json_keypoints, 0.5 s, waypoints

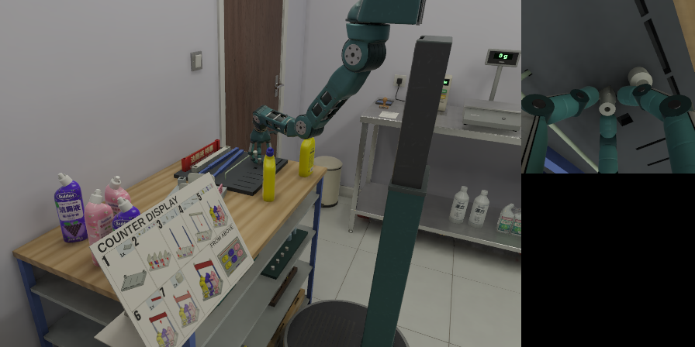R 534 -256 44, 0 0 -100, -49 87 0, 24, tips 0 -20 152, 17 10 152, -18 10 153. Base. Camera -140 1268 718, 37 -84 -41, -91 -41 2
{"arm": {"points": [534.4, -255.8, 164.1, 544.7, -274.8, 44.1, 523.2, -236.8, 44.1], "thumb": [0.0, -19.9, 152.5], "index": [17.4, 10.0, 152.5], "middle": [-17.7, 10.2, 152.6]}, "base": [0.0, 0.0, 0.000]}

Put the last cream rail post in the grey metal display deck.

{"arm": {"points": [534.0, -256.2, 164.2, 538.7, -265.0, 44.2, 528.9, -247.6, 44.2], "thumb": [0.0, -12.5, 152.5], "index": [11.0, 6.2, 152.6], "middle": [-10.7, 6.1, 152.8]}, "base": [-0.1, 0.0, 0.000]}
